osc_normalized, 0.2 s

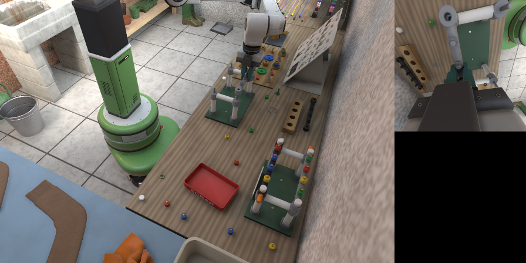R 691 -52 182, 0 0 -100, -100 0 0, 17. Base. Camera 895 -963 837, -29 61 -74, 90 43 1

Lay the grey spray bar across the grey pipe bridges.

[-0.001, 0.005, -0.044, 0.000, 0.000, 0.000, 0.77, 0.000, 0.000, 0.000]
